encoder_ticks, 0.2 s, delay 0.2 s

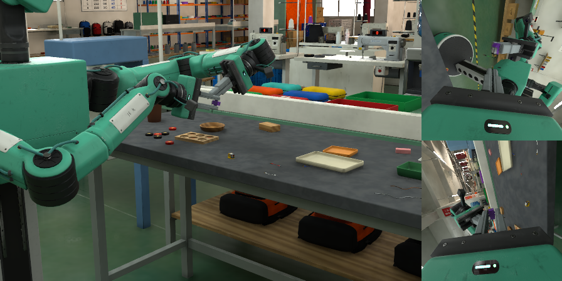R joints 75 -11 -73 98 42 -43 124, 419 383 200, 16 95 -26, -6 -26 -96, 16. L joints 71 97 -58 105 -24 97 9, 375 436 214, -16 -85 -50, -10 -49 86, 2. Torso joints 482. Camera 1403 -721 458, -65 72 -24, 74 67 -1
2898,1928,1221,3167,2530,1553,3462,16,2856,3150,1388,3242,1775,3152,2151,2,482

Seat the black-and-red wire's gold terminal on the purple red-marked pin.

2898,1927,1221,3168,2530,1553,3462,0,2845,3143,1383,3269,1772,3110,2167,0,482
